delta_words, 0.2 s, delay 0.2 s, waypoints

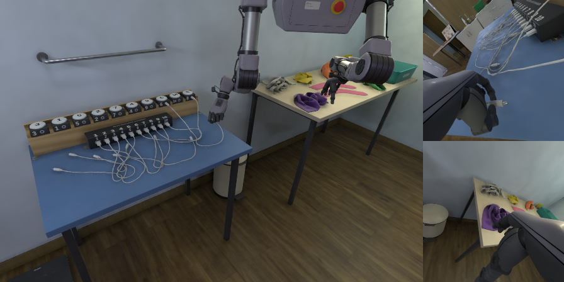R 637 490 1241, 0 100 0, 1 0 100, 96, tips 15 -12 123, 26 105 124, 5 106 125, -16 106 122, -40 102 103. L 47 652 1217, 5 100 4, 50 -6 86, 0, tips 13 -38 107, 22 -56 109, 5 -44 67, -11 -40 59, -27 -38 54. Base. Camera 695, 2 54 84, 100 -4 0

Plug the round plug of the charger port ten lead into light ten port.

R right 0 L left 19 up 47 away 10 cw 1t505483491i499516489m500500498r500500498l500499498 B500500500
